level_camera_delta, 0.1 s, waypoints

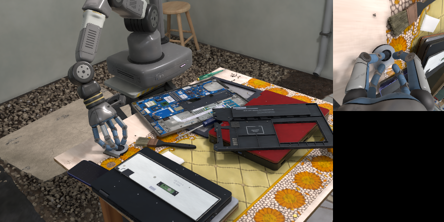R -199 665 924, 36 87 -35, -4 -36 -93, 27, tips 0 -20 123, 21 0 123, 0 20 123, -20 0 123. Camera 1410, -4 52 85, 100 7 0

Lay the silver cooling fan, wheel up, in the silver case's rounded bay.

R500494500500500500514t500487504i500500500m500500500r490500503
